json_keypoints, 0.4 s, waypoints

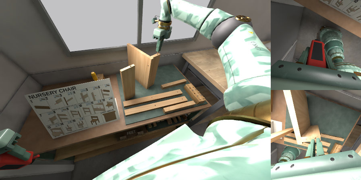R 571 -429 347, 3 1 -100, 30 -95 0, 6. L 317 323 237, -29 0 -96, -1 -100 0, 42. Base. Head -27 50. Camera 125 -35 628, 57 -29 -77, -45 -89 0
{"right": {"points": [567.9, -430.1, 466.5, 567.5, -416.1, 346.6, 575.5, -441.1, 346.5]}, "left": {"points": [352.1, 323.0, 351.9, 317.3, 292.0, 237.1, 317.6, 353.8, 236.9]}, "base": [0.0, 0.0, 0.000], "head": [-0.468, 0.879]}

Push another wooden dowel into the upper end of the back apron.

{"right": {"points": [565.0, -430.8, 457.5, 566.0, -417.7, 337.6, 573.5, -441.3, 337.6]}, "left": {"points": [352.1, 322.8, 352.9, 317.2, 296.8, 238.1, 317.5, 348.7, 238.0]}, "base": [0.0, -0.1, 0.000]}
